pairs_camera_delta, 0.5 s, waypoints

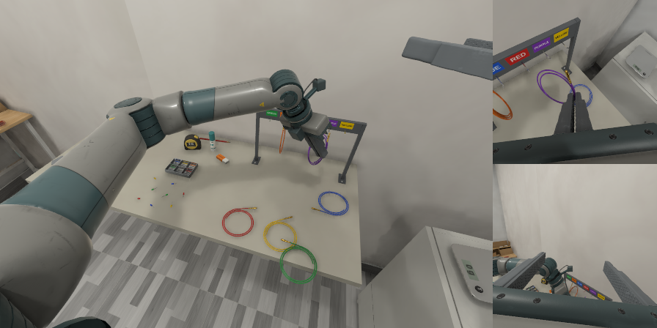R 286 -166 325, -41 -56 71, 91 -19 37, 128. L 227 -35 686, 54 51 67, 59 34 -73, 4. Camera 655, 0 -73 -68

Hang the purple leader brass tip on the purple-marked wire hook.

R: position x=+0 y=+0 z=+0 rotation rx=+0.1 ry=+0.0 rz=-0.1 | L: position x=+20 y=-14 z=+27 rotation rx=-1.6 ry=-0.2 rz=-4.0 grip=+2
